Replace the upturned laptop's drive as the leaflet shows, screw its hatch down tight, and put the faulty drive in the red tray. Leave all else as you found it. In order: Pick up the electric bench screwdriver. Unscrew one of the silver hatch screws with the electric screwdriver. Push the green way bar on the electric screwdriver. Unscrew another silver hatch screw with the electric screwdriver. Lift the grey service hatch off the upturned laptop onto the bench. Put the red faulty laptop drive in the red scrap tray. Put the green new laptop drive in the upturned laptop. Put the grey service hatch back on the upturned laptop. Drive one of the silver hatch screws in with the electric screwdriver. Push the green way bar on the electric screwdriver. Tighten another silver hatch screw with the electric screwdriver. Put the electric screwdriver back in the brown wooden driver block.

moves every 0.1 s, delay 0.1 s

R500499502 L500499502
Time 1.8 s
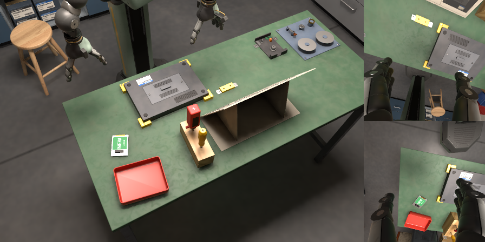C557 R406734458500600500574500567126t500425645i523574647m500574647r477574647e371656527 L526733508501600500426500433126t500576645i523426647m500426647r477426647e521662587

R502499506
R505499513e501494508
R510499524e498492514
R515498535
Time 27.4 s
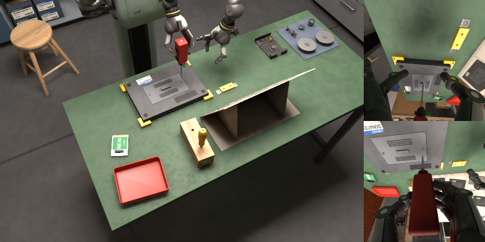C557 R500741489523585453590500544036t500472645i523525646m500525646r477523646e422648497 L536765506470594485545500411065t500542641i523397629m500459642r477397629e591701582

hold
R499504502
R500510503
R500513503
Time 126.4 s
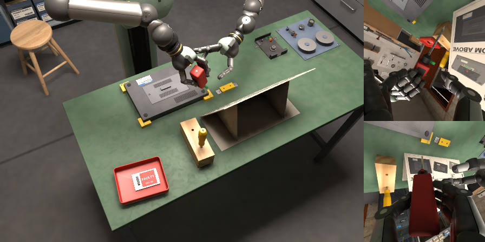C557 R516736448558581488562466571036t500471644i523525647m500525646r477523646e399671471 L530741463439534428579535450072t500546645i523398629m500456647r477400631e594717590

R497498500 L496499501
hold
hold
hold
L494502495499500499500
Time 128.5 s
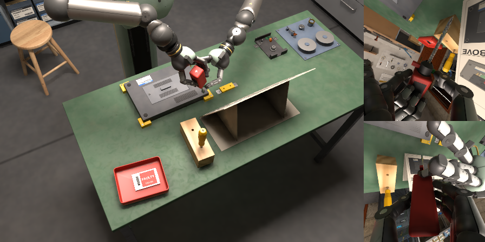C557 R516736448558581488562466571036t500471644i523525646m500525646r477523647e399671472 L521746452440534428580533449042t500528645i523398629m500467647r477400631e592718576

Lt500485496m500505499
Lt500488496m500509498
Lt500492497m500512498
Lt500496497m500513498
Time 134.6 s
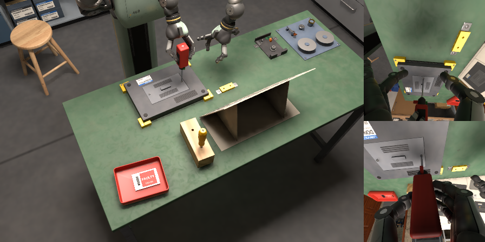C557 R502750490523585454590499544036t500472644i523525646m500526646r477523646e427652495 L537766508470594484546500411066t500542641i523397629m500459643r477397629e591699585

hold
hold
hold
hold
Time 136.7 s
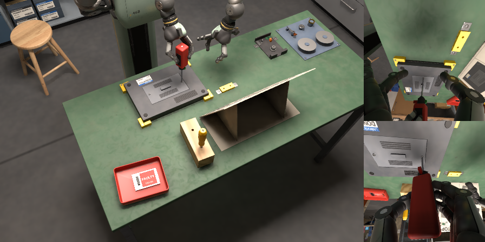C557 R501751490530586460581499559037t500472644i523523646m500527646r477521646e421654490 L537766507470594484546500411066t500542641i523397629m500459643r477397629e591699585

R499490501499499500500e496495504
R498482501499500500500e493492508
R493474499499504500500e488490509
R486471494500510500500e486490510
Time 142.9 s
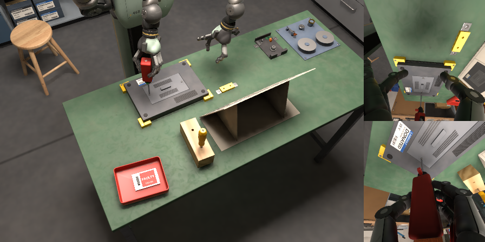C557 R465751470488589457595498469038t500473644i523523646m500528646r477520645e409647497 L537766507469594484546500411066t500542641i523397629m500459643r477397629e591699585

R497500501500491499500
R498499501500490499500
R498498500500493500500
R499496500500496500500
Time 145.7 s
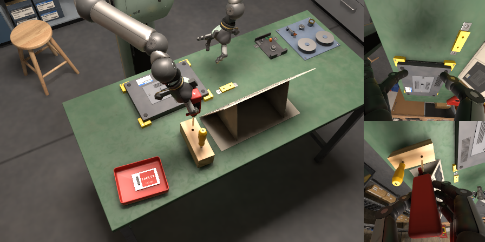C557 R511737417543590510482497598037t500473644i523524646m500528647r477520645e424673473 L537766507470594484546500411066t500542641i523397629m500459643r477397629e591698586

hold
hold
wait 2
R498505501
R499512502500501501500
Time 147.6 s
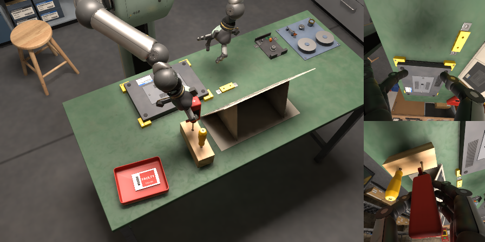C557 R511750417542590510484497599037t500473644i523524646m500528647r477520645e422677470 L537766507470594484546500411066t500542641i523397629m500459643r477397629e591699586

R499522501
R498515501
R498507501
hold
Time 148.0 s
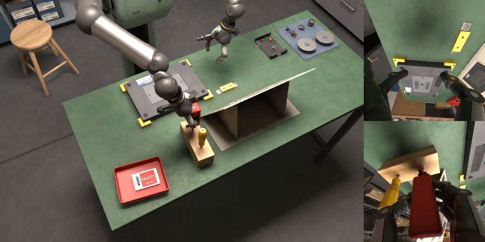C557 R511759417542590510483497599037t500473644i523524646m500528647r477520645e422682468 L537766507470594484546500411066t500542641i523397629m500459643r477397629e591699586

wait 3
R498499501t500511497i500493498m500492499r500497499
Rt500499500i500499500m500499500r500499500
Ri500501500m500501500r500501500
hold
Rt500500499i500501500m500501500r500502500
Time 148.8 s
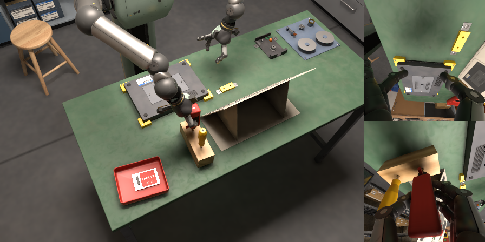C557 R511759417542590510483497599041t500471644i523524646m500529647r477520646e422682468 L537766507470594484546500411066t500542641i523397629m500459643r477397629e591698586

Ri500502500m500501500
Rt500496500i500505500m500505500r500506500
Rt500491500i500510500m500509499r500515500
Rt500490501m500507500
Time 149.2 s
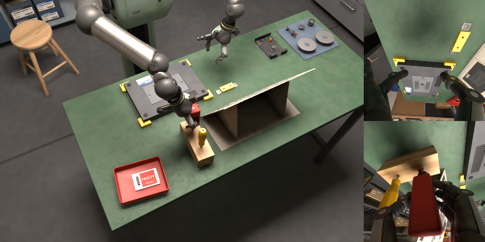C557 R511759417542590510483497599046t500469644i523528646m500532647r477524646e422682468 L537766507470594484546500411066t500542641i523397629m500459643r477397629e591699585

Rt500494501m500503500r500509501
Rt500498500i500503500m500499500
hold
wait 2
R496492500t500496500i500504500m500503500r500504499 Lt500504504m500497504
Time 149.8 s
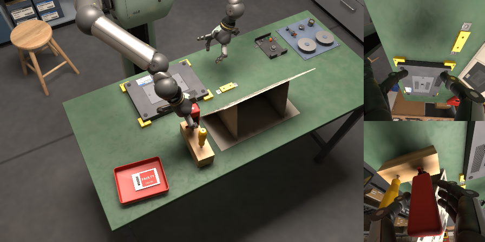C557 R511759417542590510484497599056t500462644i523535646m500536647r477536647e422682468 L537766507470594484546500411066t500542641i523397629m500459643r477397629e591699585

R492484499t500493500i500508500m500507500r500507499 Lt500508504m500493504
R488474497t500490501i500511500m500510500r500510500 Lt500510503m500491503
R485468496t500488500i500512500m500511500r500511500 Lt500509501m500492501
R483461494t500488500i500511500m500511500r500511500
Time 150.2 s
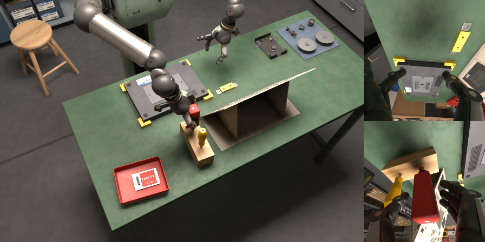C557 R508751416542590510484497599070t500456645i523544647m500543647r477543647e419677469 L537766507470594484546500411081t500550645i523397629m500451647r477397629e591699585

R481457494r500508500
R480454494
R480453493
R481458494
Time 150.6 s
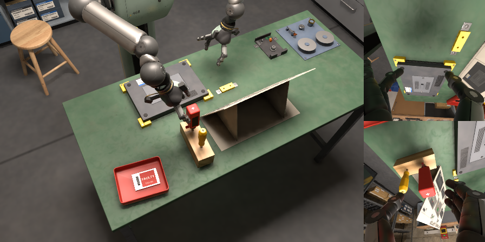C557 R501735413543590509483497599088t500446645i523552647m500552647r477552647e418671473 L537766507470594484546500411089t500554645i523397629m500448647r477397629e591699585

R484464495
R488474497
R492483498
R495492499
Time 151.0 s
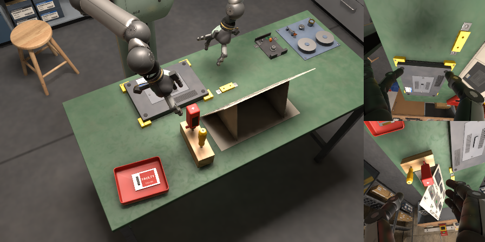C557 R494720411542590510483497599089t500446645i523553647m500552647r477553647e419666477 L537766507470594484546500411089t500554645i523397629m500447647r477397629e591699585

hold
hold
hold
hold
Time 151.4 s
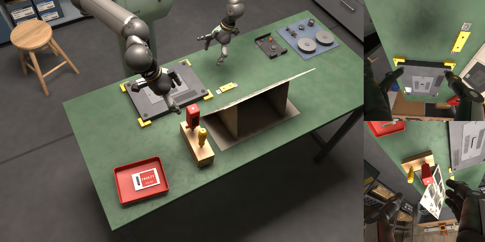C557 R494718410542590510483497599089t500446645i523553647m500552647r477553647e420666477 L537766507470594484546500411089t500554645i523397629m500447647r477397629e591699585

hold
hold
hold
hold
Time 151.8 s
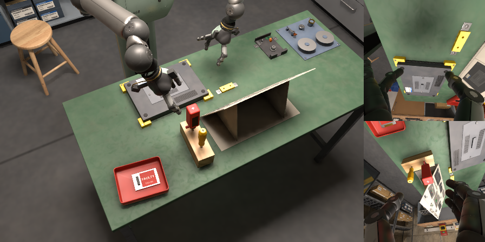C557 R494718410542590510483497599089t500446645i523553647m500552647r477553647e420666477 L537766507470594484546500411089t500554645i523397629m500447647r477397629e591699585

hold
hold
hold
hold
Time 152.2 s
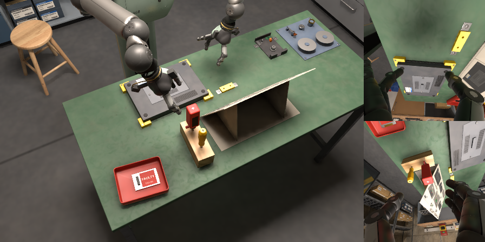C557 R494718410542590510483497599089t500446645i523553647m500552647r477553647e420666477 L537766507470594484546500411089t500554645i523397629m500447647r477397629e591699585

done
